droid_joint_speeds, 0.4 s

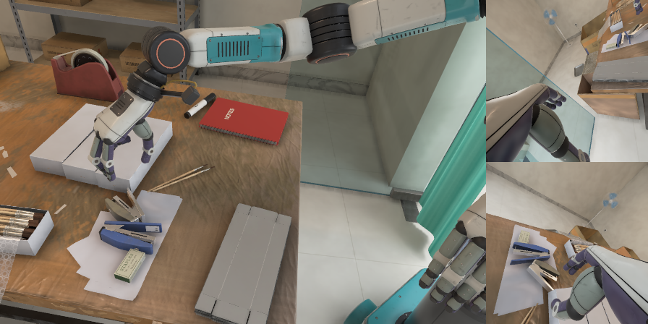R joints 42 50 -21 57 64 -57 -21, 615 -520 85, 0 0 -100, 100 8 0, 57, tips 15 11 122, 23 83 123, 7 83 123, -8 31 79, -18 32 70. L joints 18 -5 -46 130 -22 -115 32, 380 -41 168, 0 0 -100, -100 0 0, 93, tips 15 10 122, 21 -103 119, 4 -105 123, -13 -106 119, -28 -101 98. Torso joints 374. Camera 770 -9 525, -50 -59 -64, -80 60 8

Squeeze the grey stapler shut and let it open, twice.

[0.17, -0.19, -0.06, -0.31, -0.06, 0.08, -0.14, 0.39, 0.000, 0.000, 0.000, 0.000, 0.000, 0.000, 0.000, 0.000, 0.000, 0.000, 0.000, 0.000, 0.000, 0.000, 0.000, 0.00, 0.00, 0.00, 0.00, 0.00, 0.00, 0.00, 0.00, 0.000, 0.000, 0.000, 0.000, 0.000, 0.000, 0.000, 0.000, 0.000, 0.000, 0.000, 0.000, 0.000, 0.000, 0.000, 0.000]
